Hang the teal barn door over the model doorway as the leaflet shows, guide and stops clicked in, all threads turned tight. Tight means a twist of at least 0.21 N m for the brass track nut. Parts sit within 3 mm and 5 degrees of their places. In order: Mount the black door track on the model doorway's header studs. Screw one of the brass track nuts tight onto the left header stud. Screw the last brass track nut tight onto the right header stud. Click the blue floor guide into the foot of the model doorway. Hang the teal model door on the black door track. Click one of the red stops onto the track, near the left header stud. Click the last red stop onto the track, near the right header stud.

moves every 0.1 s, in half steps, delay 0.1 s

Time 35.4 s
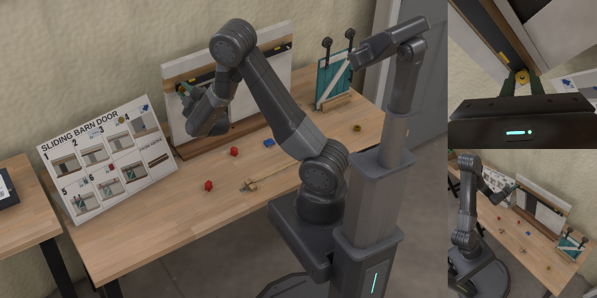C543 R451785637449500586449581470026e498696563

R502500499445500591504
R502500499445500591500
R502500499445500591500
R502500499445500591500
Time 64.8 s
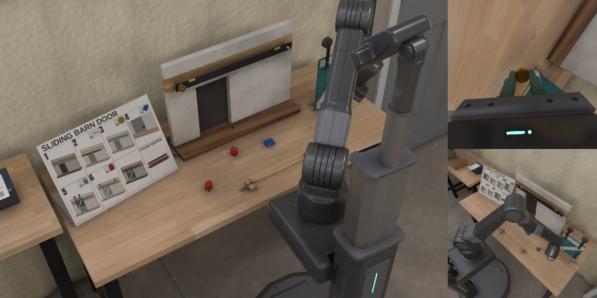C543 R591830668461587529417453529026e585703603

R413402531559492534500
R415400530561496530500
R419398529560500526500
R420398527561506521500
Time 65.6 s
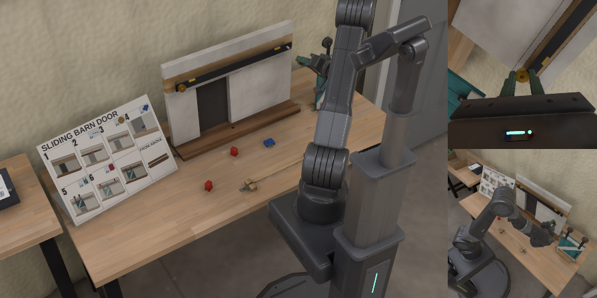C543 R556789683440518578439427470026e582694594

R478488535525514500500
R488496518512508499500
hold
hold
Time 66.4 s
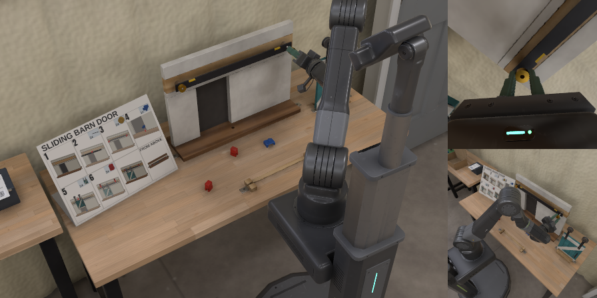C543 R550785691449501586436433462026e579699600

R495496505
R493498504
R495498505
R495498505
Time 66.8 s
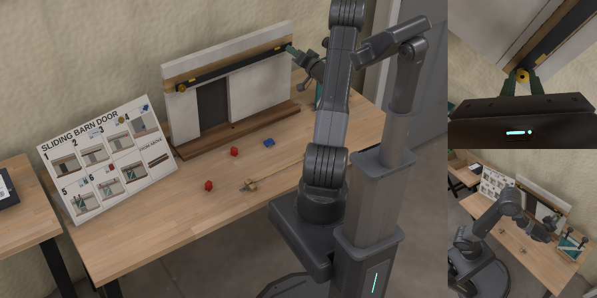C543 R549785693448500586436433461026e579700601

R495498505
R493496506
R495496505
R495498503
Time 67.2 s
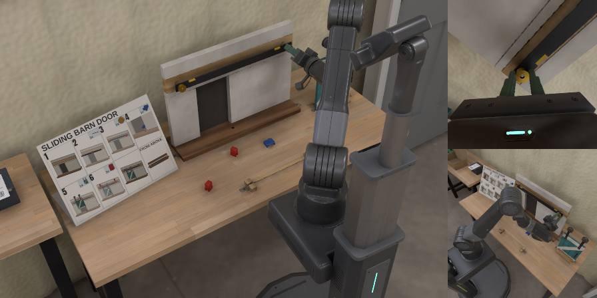C543 R548784694448500586436433461026e578700602

R492498508
R490498511
R498500499
R498498499
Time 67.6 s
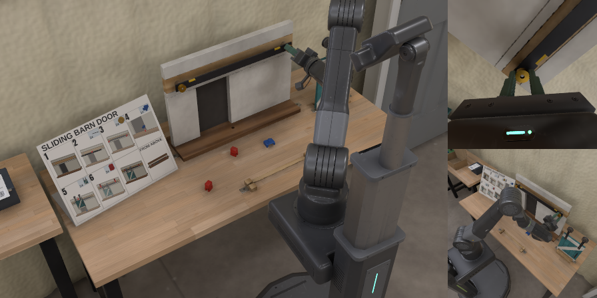C543 R548784694448500586436433461026e578700602

hold
hold
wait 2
R496498499476500541500
R496498499451500583500
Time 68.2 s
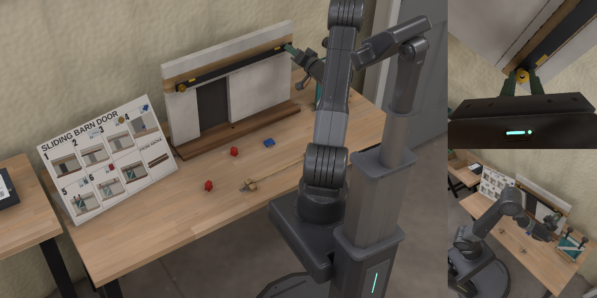C543 R548784694448500586439430463026e578700602

R496498499442500596500
R496498499443498598500
R496498499443498598500
R496498499443498598500
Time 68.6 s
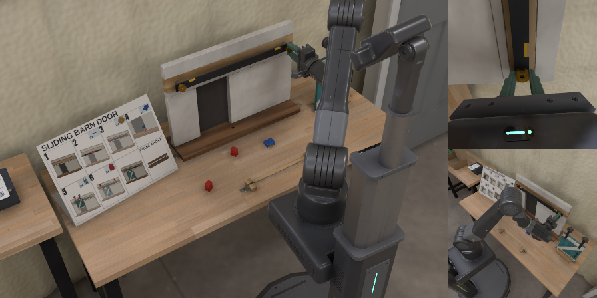C543 R548785695448500586505400503026e578700602

R496496499443500598500
R496496499443498598500
R496496499443498598500
R496496499443500598500
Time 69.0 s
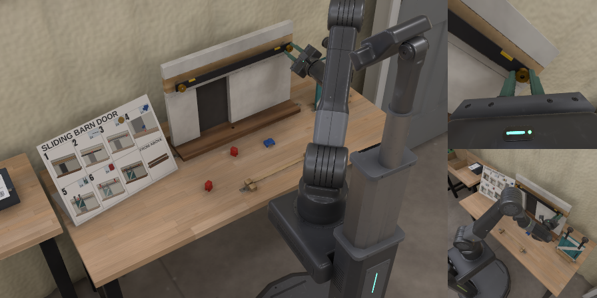C543 R548785695448500586568440541026e578700602

R496496499443498598500
R496496499443498598500
R496496499441500598500
R496496501441498598500
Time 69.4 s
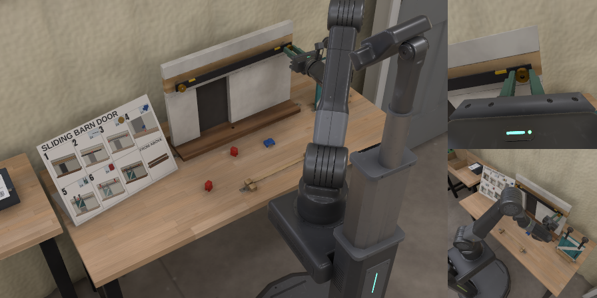C543 R548785694449500586584521550026e578700602

R498496501443498598500
R498496501443500598500
R498496501443500598500
R498496501443498598500
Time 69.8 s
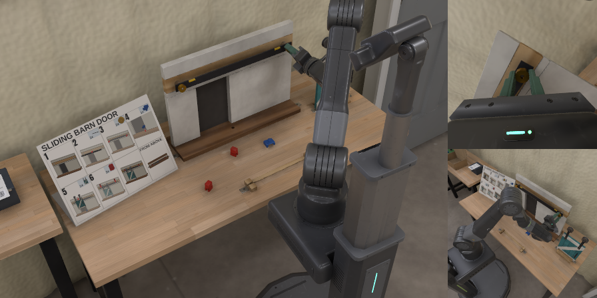C543 R548785694449500586540588524026e578700602

R498496501443498598500
R498496501443500598500
R498498501443500598500
R498498501445498591510
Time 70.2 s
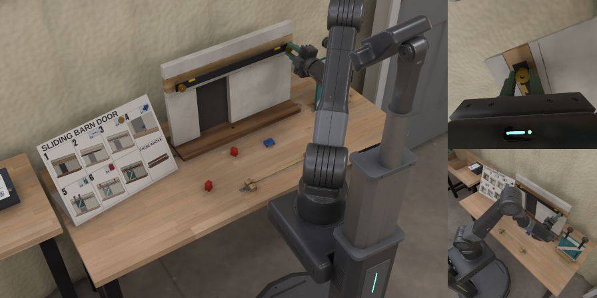C543 R547785694449499586468593482026e578700602

R498498501465500557500
R498498501489500520500
hold
hold
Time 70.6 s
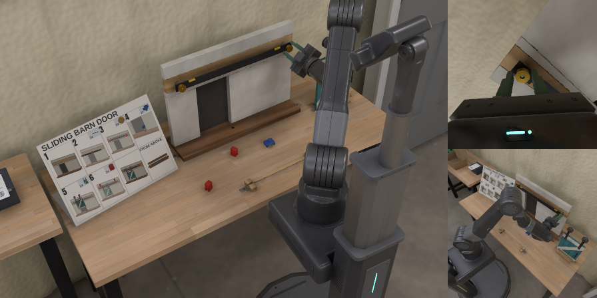C543 R548784695448499586440571464036e578700602

hold
R499498496504500493500
R499498496526500458500
R499498496549500419500
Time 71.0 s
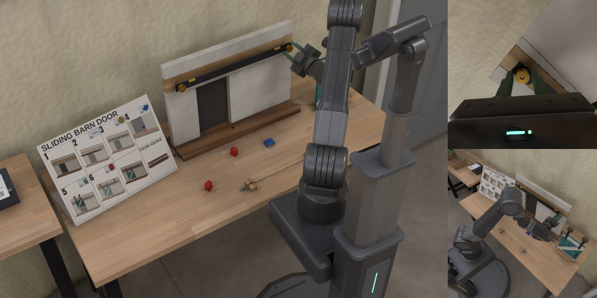C543 R547785695448500585445577467036e578700602

R499498496558502404500
R499496496559502402500
R499498498559500402500
R499498498559500402500
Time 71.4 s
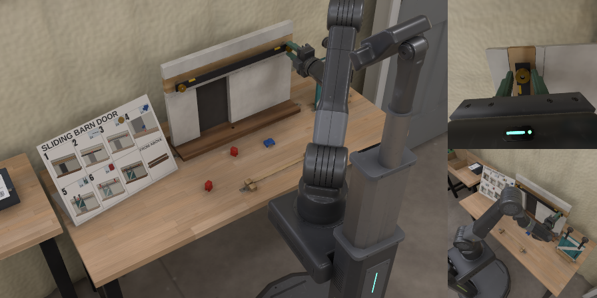C543 R547784695448500586513599508036e578700602

R499498498561500400500
R497498497561500400500
R499498496561500401500
R499498496559500402500
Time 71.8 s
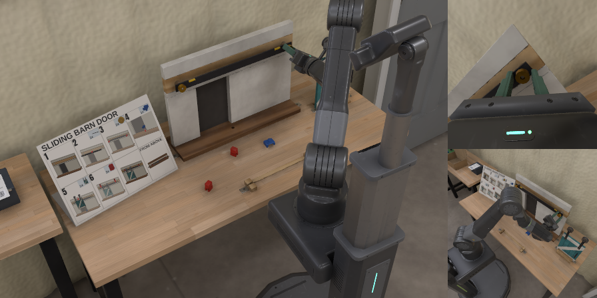C543 R547785695448500585574550545036e578700602

R499498498559502402500
R497498497561500401500
R499498496561500401500
R499498498561500401500
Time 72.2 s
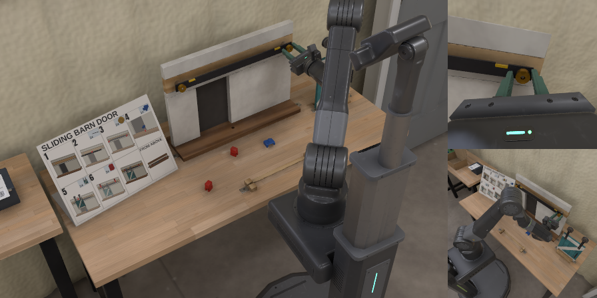C543 R547785695448499585580465548036e578700602

R499498498559500400500
R499498496559502400500
R499496496561500401500
R499498498559500402500
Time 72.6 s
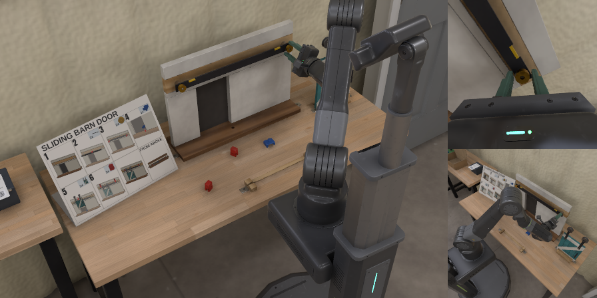C543 R547785695448500586527405516036e578700602

R499498498559502402500
R497498497561500400500
R499498496561500400500
R499498498559500402500
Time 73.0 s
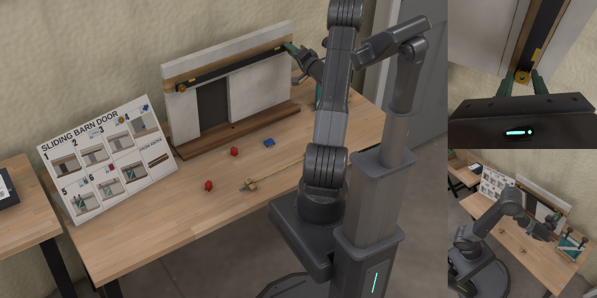C543 R547785695448500586454416471036e578700602

R499498496559500402500
R499498496556500407484
R499498496535502443500
R499498498511502480500
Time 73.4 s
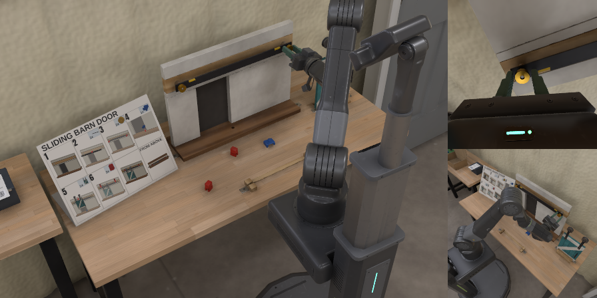C543 R547785695448500585416482449036e578700602

R497498497501500498500
hold
hold
R499496498500500500493
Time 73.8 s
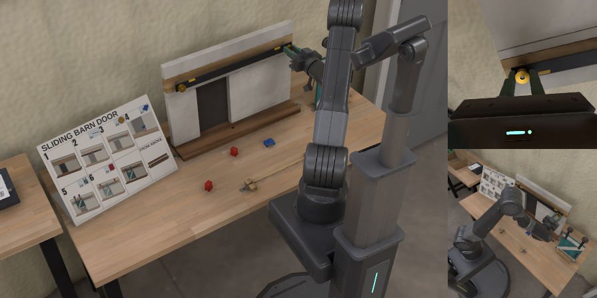C543 R547785695449500586415485449026e578700602

hold
hold
hold
R498498499476500541500
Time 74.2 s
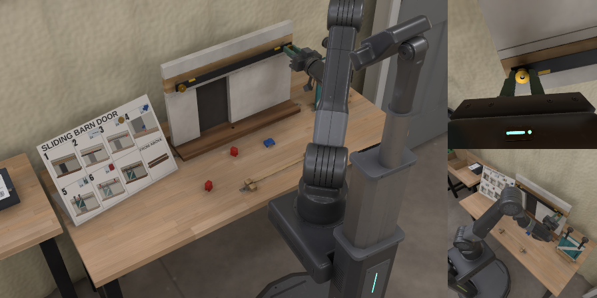C543 R547785695449500586415485449025e578700602

R498498499450500585500
R498498499441498598500
R497498497441498598500
R497498497441500600500
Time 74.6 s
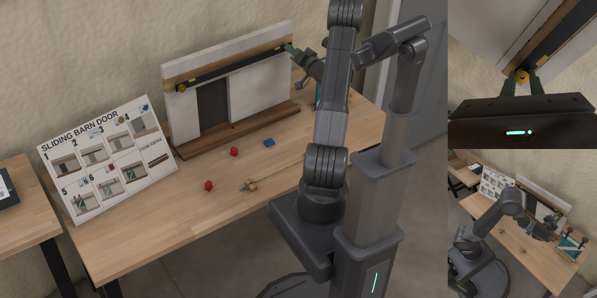C543 R548785695448500586444425466025e578700602

R497498497441500600500
R497498497441498598500
R497498497441498598500
R497498497441500600500
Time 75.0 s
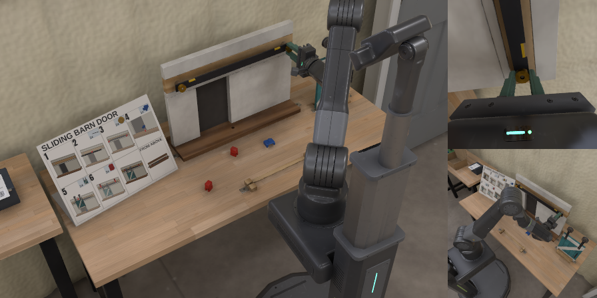C543 R548785695449500586515401509025e578700602

R497498497441500600500
R497496497441498600500
R498496499441498600500
R498496499441498598500
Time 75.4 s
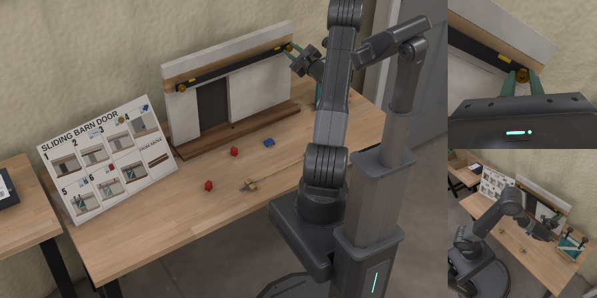C543 R547785695449500586575452545025e577700602

R498496499443498598500
R498496499441500600500
R498496499441500600500
R498496499443498599500
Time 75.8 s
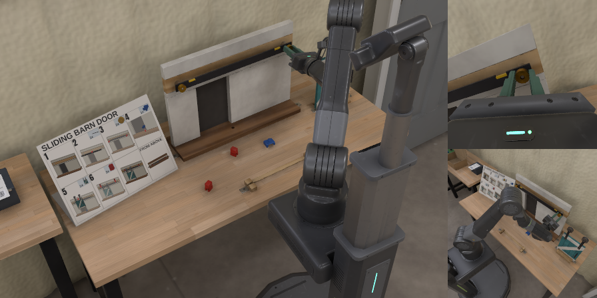C543 R547785695449500586579538548025e577700602

R498496499441498598500
R498496499441500600500
R498496499441500600500
R499498498441498598500
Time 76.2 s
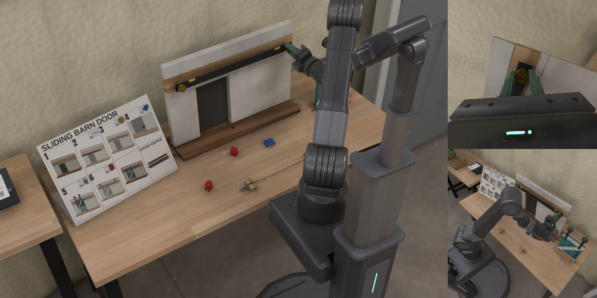C543 R547785695449500586525596515025e577700602

R499498498441500598500
R499498498441500600500
R498498499446500593510
R498498499467500556500
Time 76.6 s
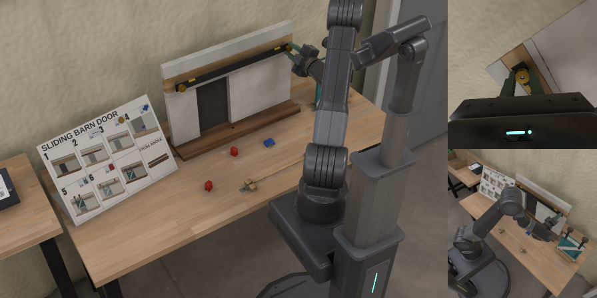C543 R547785695448500586453583472025e577700602

R498498499489500520500
hold
R499498496504500493500
R501498496526500456500
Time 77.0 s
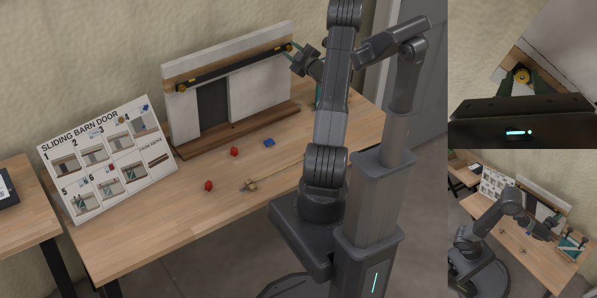C543 R547785695449500586440572464035e577700602

R501498498549500419500
R499498498558500404500
R497498497559500402500
R497496497561500401500
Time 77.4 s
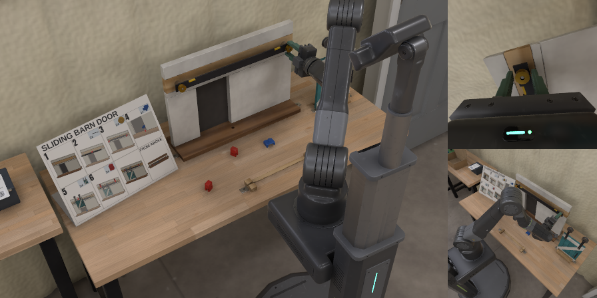C543 R547785695448500586494600496035e577700602

R499498496561500401500
R499498498559500400500
R499498496559502400500
R499498496561500401500
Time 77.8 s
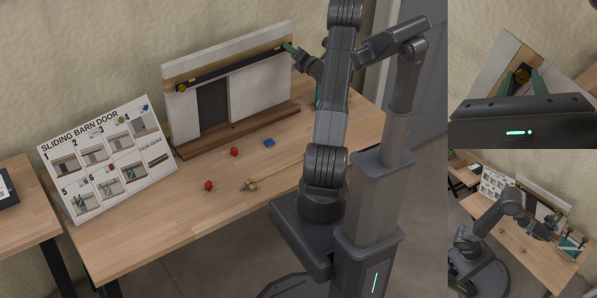C543 R547784695448500586563568538035e577700602

R499498498561500401500
R499498498561500401500
R499498496559500402500
R499498496559500402500
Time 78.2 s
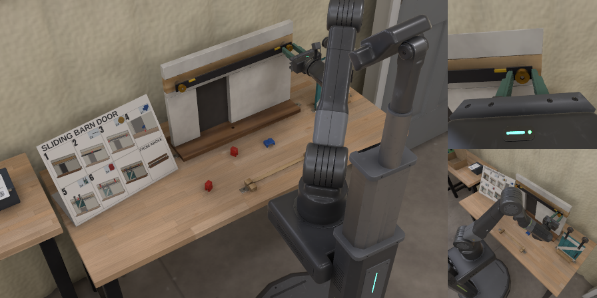C543 R547785695448499585585486551035e578701603

R499498496561500400500
R499498498561502400500
R499498498559502402500
R497498497559500402500
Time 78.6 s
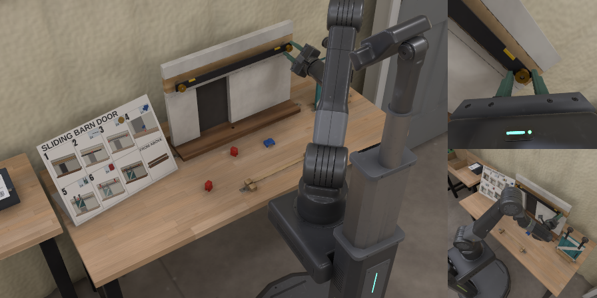C543 R547785695449500586544414526035e578701602

R499496496559500400500
R499498496561500400500
R499498496561500401500
R499498498559500402500
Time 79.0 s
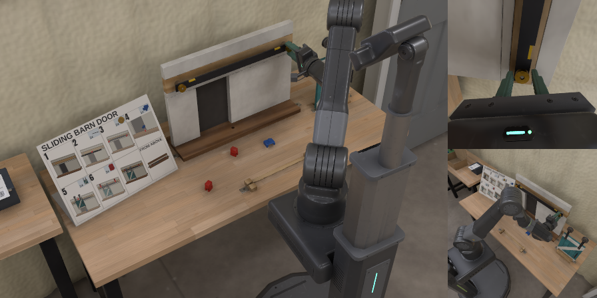C543 R547785695448499586471406482035e577700602

R499496498559500402500
R499498496559500402500
R499498496556502407484
R497498497534502441500
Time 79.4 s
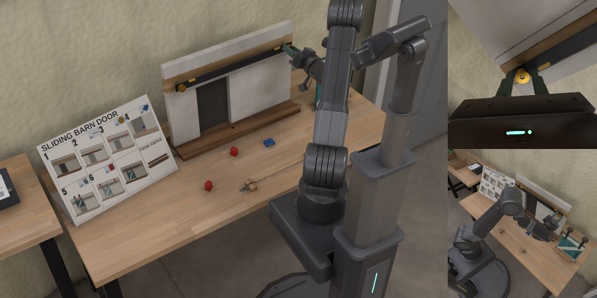C543 R547785695448499585420466451035e578701602

R497498497511500480500
hold
hold
R499498498500500500492
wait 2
R498498499474500544500
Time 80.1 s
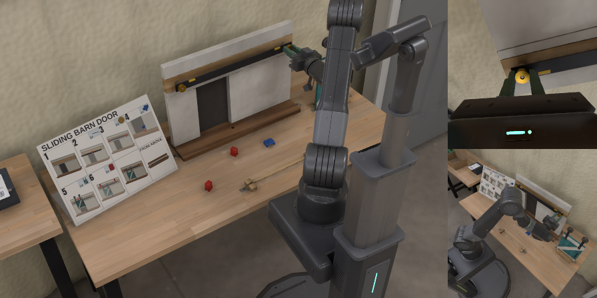C543 R547785695448500586415486449027e577700602

R498498499450500585500
R498498499443498598500
R498498499441498598500
R498498499441500598500
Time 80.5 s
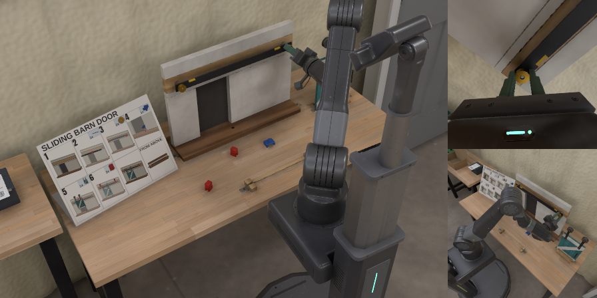C543 R547785695448500586444425466027e577701602

R498498499441500600500
R498498499441498600500
R498498499441498598500
R498498499441500598500
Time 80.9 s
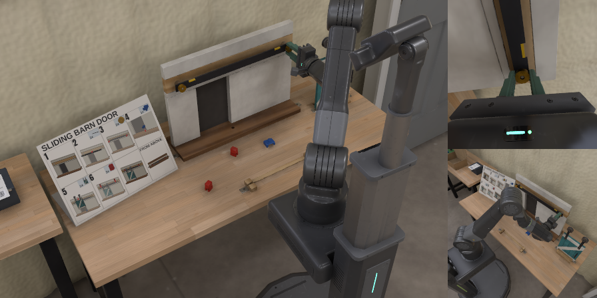C543 R547785695448500586515401508027e577701603

R498498499441500600500
R498498499441500600500
R498498499441498598500
R498498499441498598500
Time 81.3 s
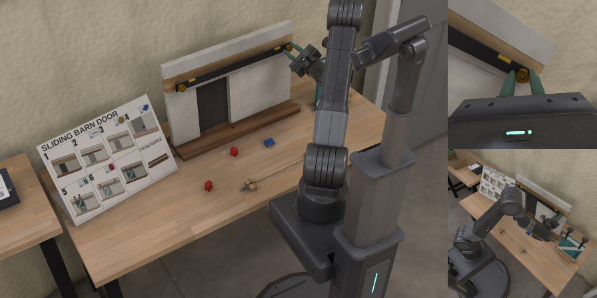C543 R547785695449499586575451545027e577701603

R498498499439500600500
R498498499439500600500
R498498499441498598500
R498498499441498598500
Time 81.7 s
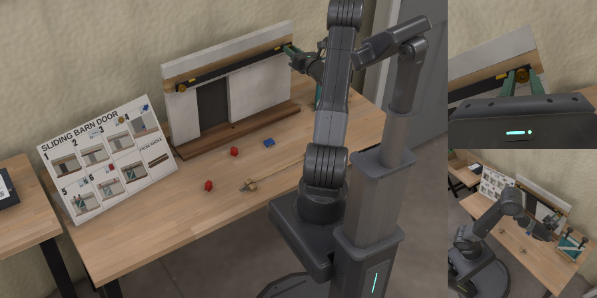C543 R547785695449500586579538548027e577701603

R498498499441500598500
R498498499441500598500
R498498499441500600500
R498498499441500600500
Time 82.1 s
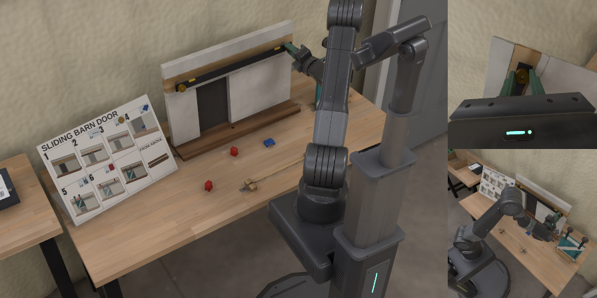C543 R547785695448500586525595516027e577701602

R498498499441498598500
R498498499441498598500
R499498498446500593510
R499498498465500557509
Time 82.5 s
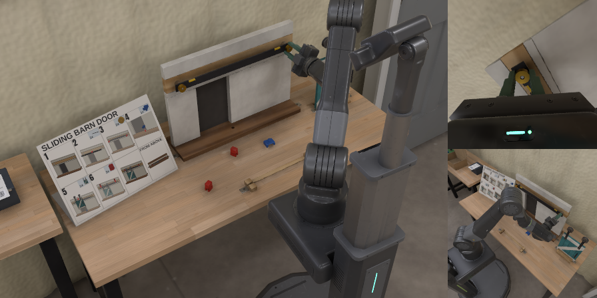C543 R547785695448499586453584472027e577701603

R498498499489500520500
hold
R499498496504500493500
R501498496526500456500
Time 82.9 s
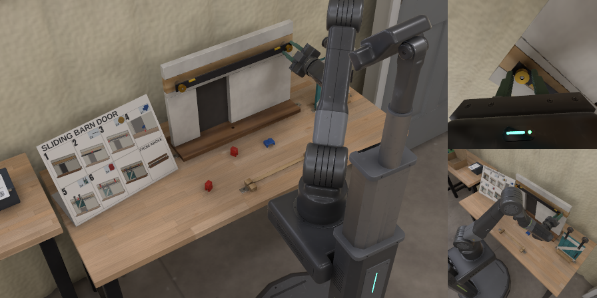C543 R547785696448499586440572465036e577701603

R499498496547500420500
R499498498558500404500
R499496496561500401500
R499498496561500401500
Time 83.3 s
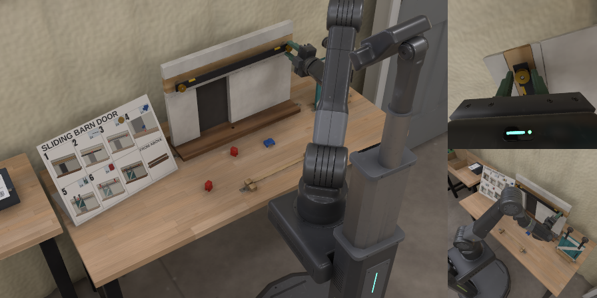C543 R547785695448500586494600497036e577701603

R499498496559500402500
R499498498559502402500
R499496498561502401500
R497498497561500400500
